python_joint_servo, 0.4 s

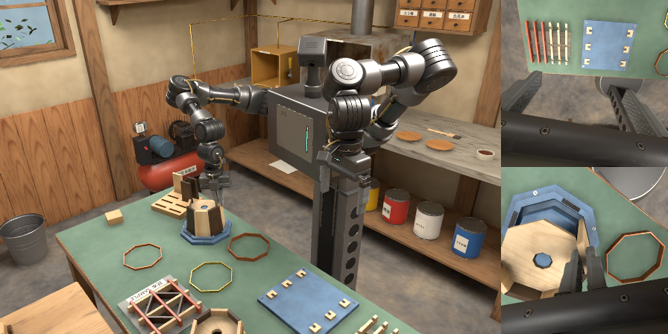R joints 107 12 -112 117 -63 10 139, 420 -75 127, -7 5 -100, -81 58 8, 8. L joints -5 140 11 102 -78 49 115, 380 506 425, 0 0 -100, 0 -100 0, 110. Torso joints 735. Base. Camera 973 1084 920, -46 -77 -45, -85 53 -3
right.servo_j([1.870, 0.207, -1.954, 2.036, -1.092, 0.177, 2.428])
right.gripper.move(0.008)
left.servo_j([-0.086, 2.447, 0.184, 1.785, -1.368, 0.855, 2.004])
left.gripper.move(0.110)
torso.move(0.735)
base.move(0.000, 0.000, 0.000)

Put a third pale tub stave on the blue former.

right.servo_j([1.864, 0.206, -1.957, 2.033, -1.091, 0.171, 2.426])
right.gripper.move(0.024)
left.servo_j([-0.087, 2.448, 0.184, 1.785, -1.368, 0.856, 2.004])
